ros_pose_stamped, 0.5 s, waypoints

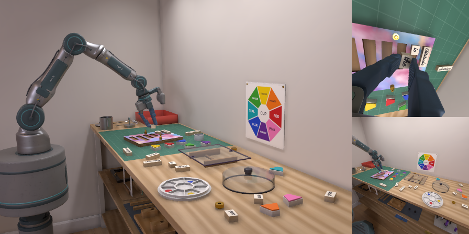R 655 -62 84, 32 -2 -95, 94 -8 32, 23. Base. Camera -77 -1705 414, 46 87 -16, 88 -47 -3
pose: {position: {x: 0.6546, y: -0.0624, z: 0.0837}, orientation: {x: 0.726, y: 0.668, z: 0.113, w: 0.115}}
gripper: {position: 0.0234}
base: {forward: 0.0000, left: 0.0000, turn_left: 0.000}

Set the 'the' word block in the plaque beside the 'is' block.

pose: {position: {x: 0.6944, y: -0.0769, z: 0.0637}, orientation: {x: 0.684, y: 0.713, z: 0.115, w: 0.105}}
gripper: {position: 0.0136}
base: {forward: 0.0002, left: 0.0003, turn_left: 0.000}
